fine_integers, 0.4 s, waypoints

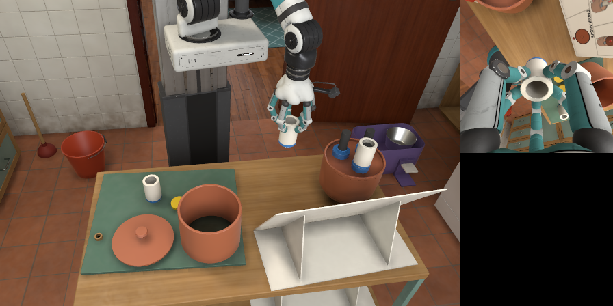R 512 154 282, 0 0 -100, 5 -100 0, 42, tips 0 -28 146, 28 -9 146, 17 24 146, -17 23 146, -27 -8 146. Base. Camera 1265 -246 922, -71 21 -67, 28 96 1
51221,15392,28203,-31395,-739,-45,4156,0,-2837,14587,2777,-894,14628,1672,2442,14605,-1669,2296,14580,-2712,-786,14564,0,0,0

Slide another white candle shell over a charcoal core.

52410,27430,30549,-30418,-7595,-67,2688,0,528,12345,-1534,795,11126,-782,-1504,11205,969,-1374,11168,1578,179,11266,3,6,1
